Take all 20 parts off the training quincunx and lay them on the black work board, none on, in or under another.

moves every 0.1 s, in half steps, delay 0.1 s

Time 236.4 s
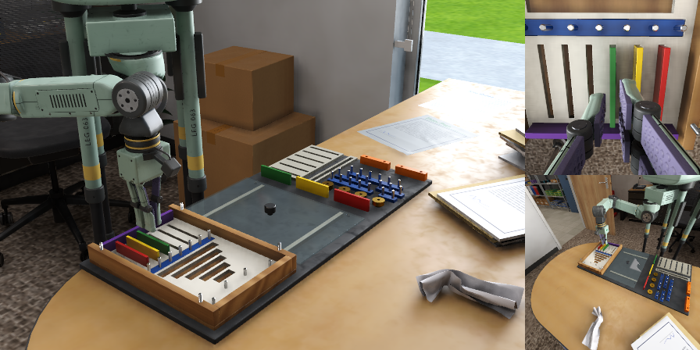C525 R444643521500600501435501424012e363594558

hold
R500518500
R500534500
R500538500
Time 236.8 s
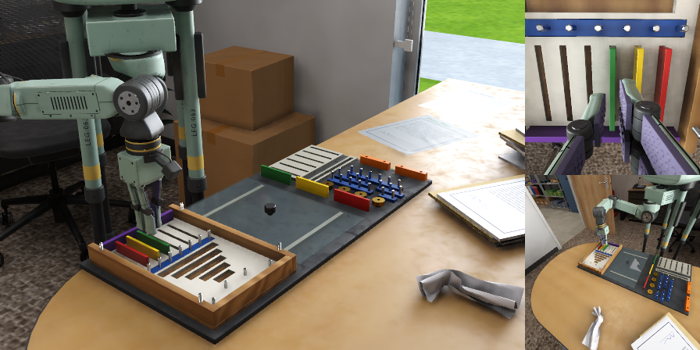C525 R444645521500600500435500424012e363595558

R501536502
R500528500
R500520500
R500510500
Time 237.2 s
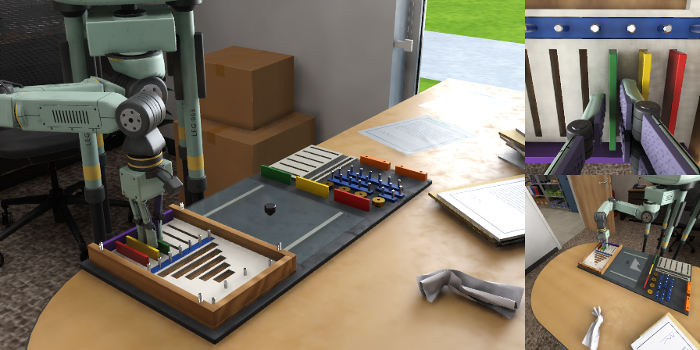C525 R444652521500600500435500424012e362598558

R500504500
hold
hold
R500500500500500500488
hold
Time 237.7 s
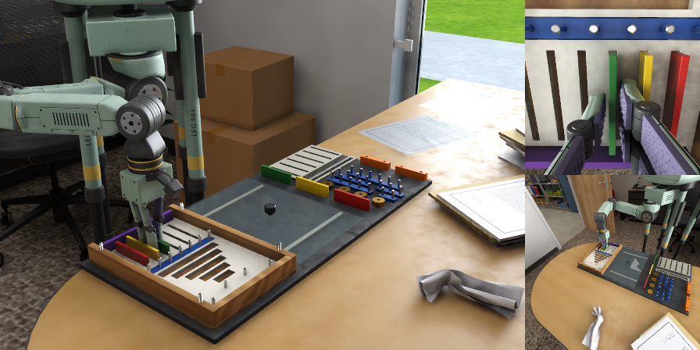C525 R444653521500600500435500424012e362599558

hold
hold
hold
hold
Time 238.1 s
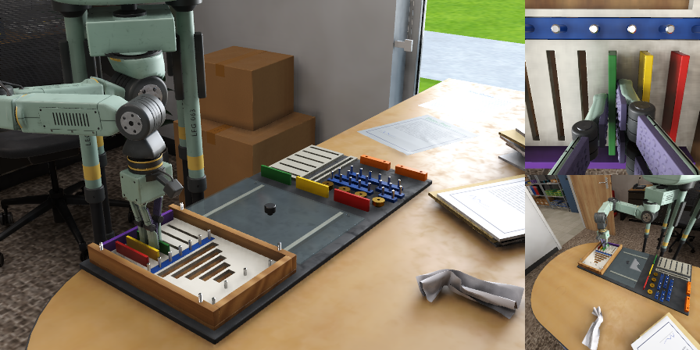C525 R444653521500600500435500424005e362599558

hold
hold
R500498500
R500492500
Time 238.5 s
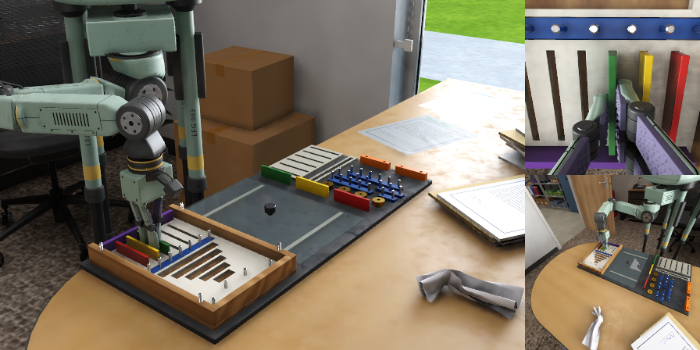C525 R444653521500600500435500424005e362599558

R500484500
R500470500
R500458500
R500448500
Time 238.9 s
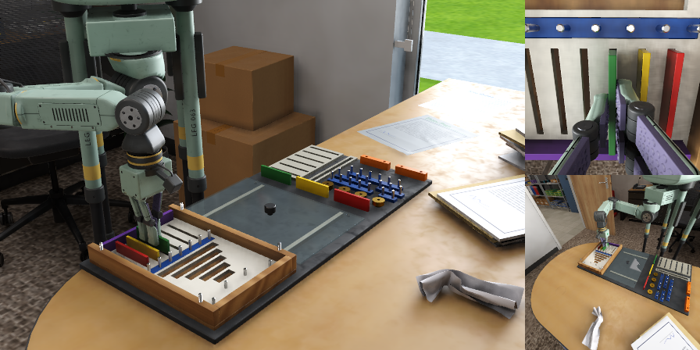C525 R444649521500600500435500424005e362597558

R500446500
R500464500
hold
hold
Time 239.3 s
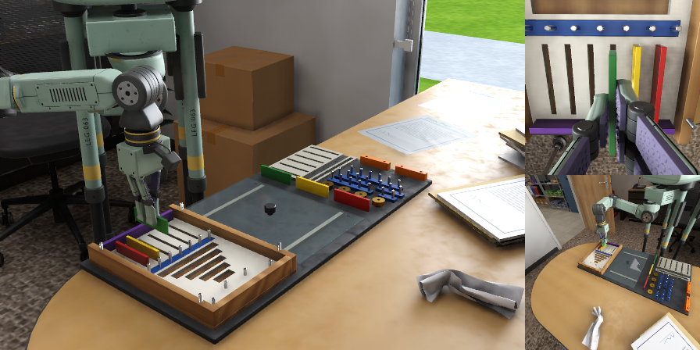C525 R444639521500600500435500424005e363592559

hold
R515494519
R531488542
R550490566
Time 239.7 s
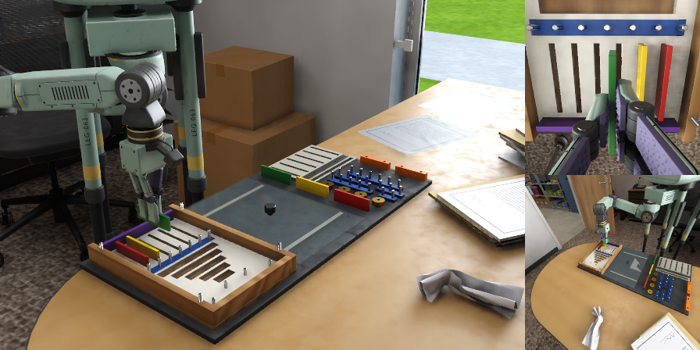C525 R446639524500600500435500424005e364592559

R560496581
R570498593
R575498598e549478469
R575500598e559476466
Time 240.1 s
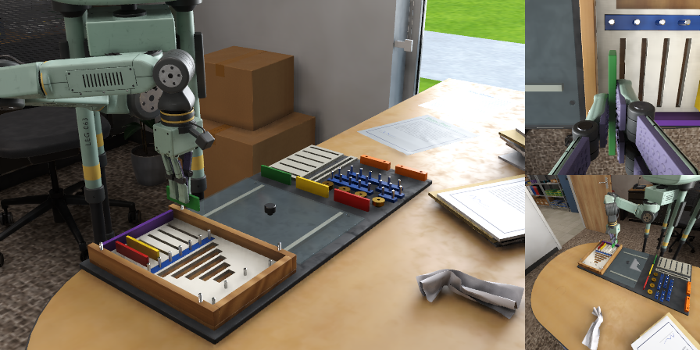C525 R460638542499600499435499424005e370587555

R575502598e568472465
R577500601e579468466
R576500599e592486459
R576500599e606498455
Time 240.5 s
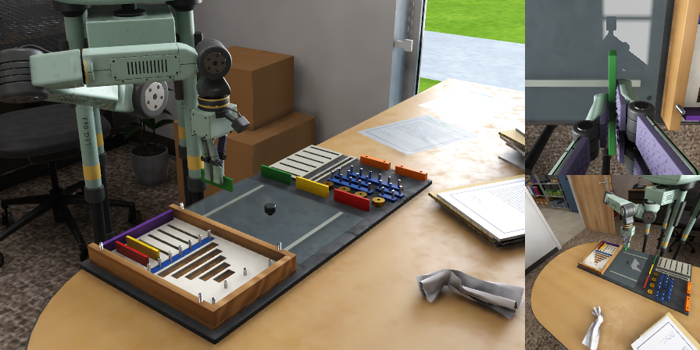C525 R476638564499600499435499424005e384580548

R573500599e616510456
R576500599e630508464
R574506596e631498479
R567526588e627516484
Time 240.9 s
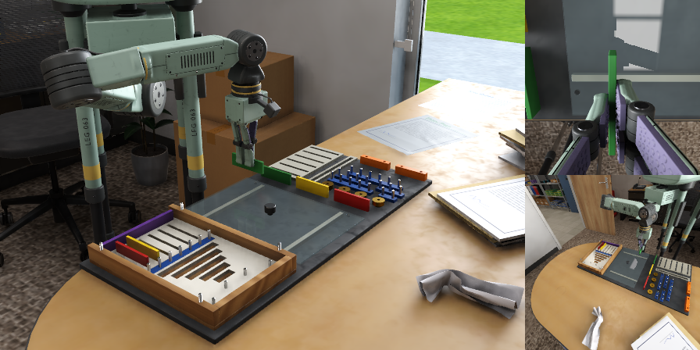C525 R492638585499600500435499424005e410580540

R557546575e612528490
R535562544e570530494
R514566517e531528494
R504556502
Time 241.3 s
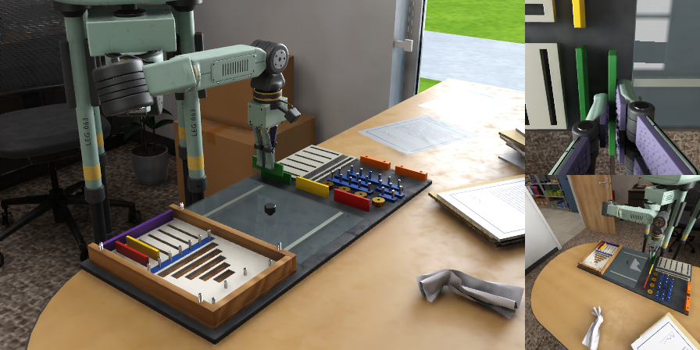C525 R501648598499600500435499424005e434583538

R500538500
R500518500
hold
hold
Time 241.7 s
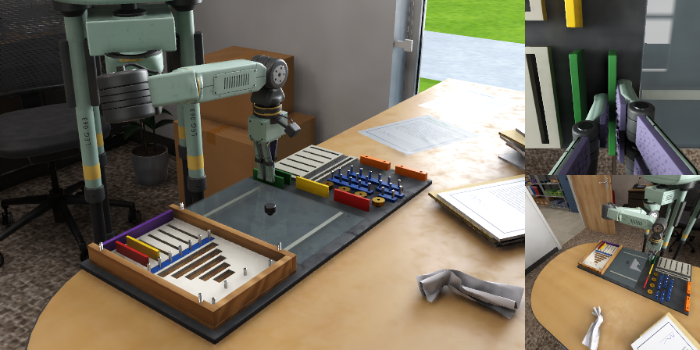C525 R501655599500600500435500424005e435587537

R499500498500500500514
R499500498500500500506
hold
hold
R500484500
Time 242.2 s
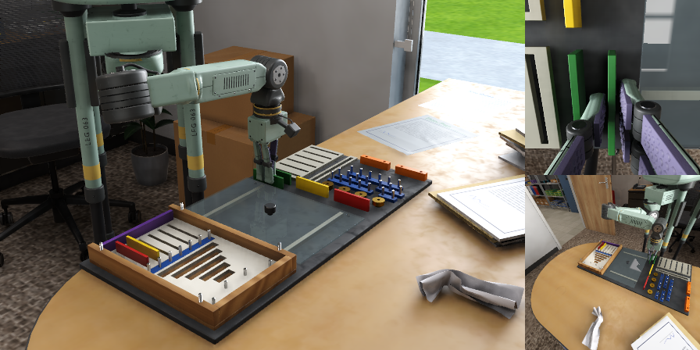C525 R501655598500600500435500424012e435587537

R500456500
R486436480
R464430449
R441448421e390510497
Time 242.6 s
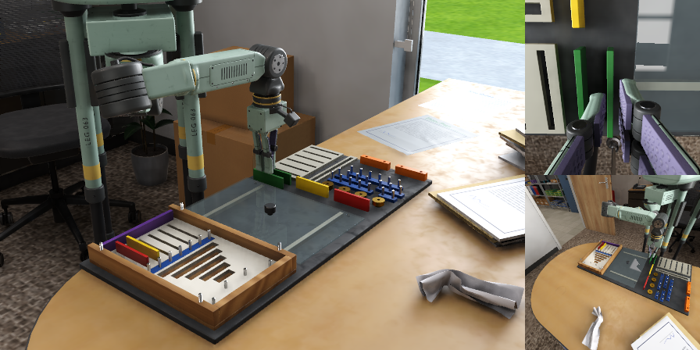C525 R500647597500600500435500424012e431584538

R426474404e371532501
R418494395e363540510
R416500391e368546519
R416500391498500501500e376534533
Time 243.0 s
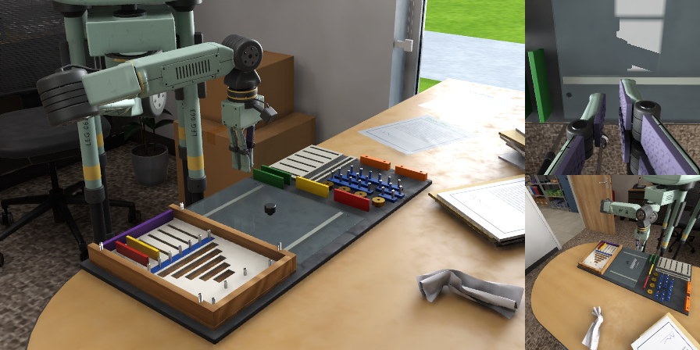C525 R486640577501600501435501424012e405589538

R417502393e383504549
R415502390e397502553
R417500393e412492556
R415502390e425492555
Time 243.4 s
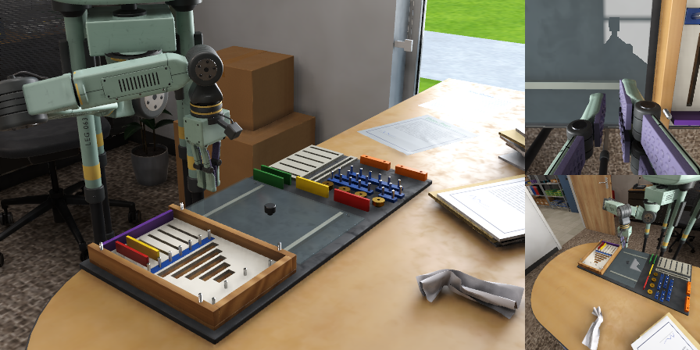C525 R468640554501600501435501424012e379594547

R416500391
R418502395e456494539
R425504402e467480535
R439508418
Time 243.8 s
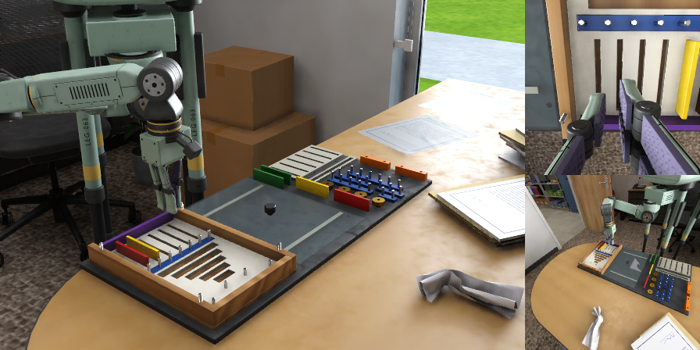C525 R451640530501600501435501424012e365593557

R452518437
R470520460
R488508484
R498502497
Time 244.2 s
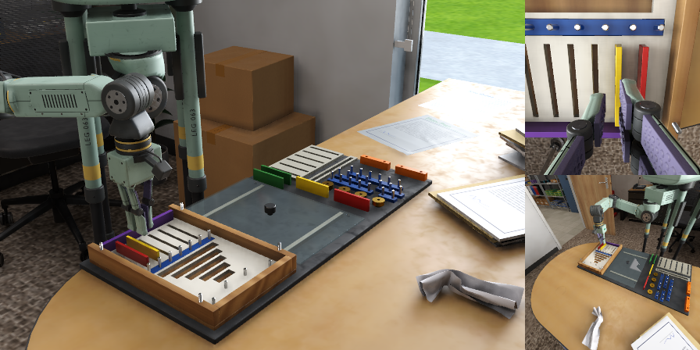C525 R440642517501600501435501424012e362594560

hold
hold
R500516500
R500534500
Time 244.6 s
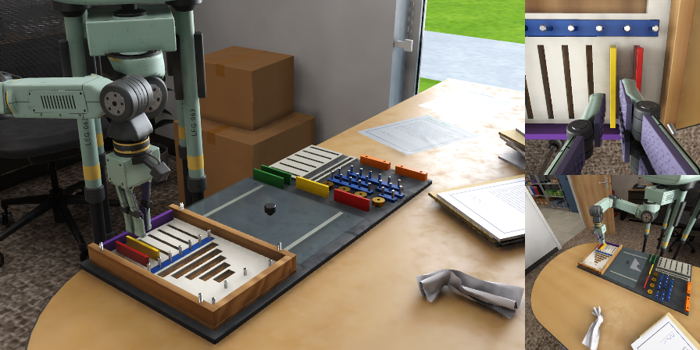C525 R440643516500600500435500424012e362594560

R500540500
R500536500
R500528500
R500520500
